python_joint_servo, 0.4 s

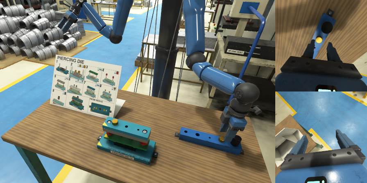R joints 59 9 132 32 -103 152, 403 -530 353, 70 -16 -69, -23 -97 0, 94. L joints 57 18 82 0 -100 -110, 335 603 96, 0 0 -100, 80 60 0, 42. Torso joints 832. Base. Camera 960 608 650, -63 -52 -57, -65 76 3
right.servo_j([1.031, 0.165, 2.297, 0.562, -1.801, 2.660])
right.gripper.move(0.094)
left.servo_j([0.991, 0.307, 1.434, 0.001, -1.743, -1.915])
left.gripper.move(0.042)
torso.move(0.832)
base.move(0.000, 0.000, 0.000)

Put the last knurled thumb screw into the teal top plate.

left.servo_j([0.995, 0.289, 1.332, 0.001, -1.625, -1.903])
left.gripper.move(0.038)
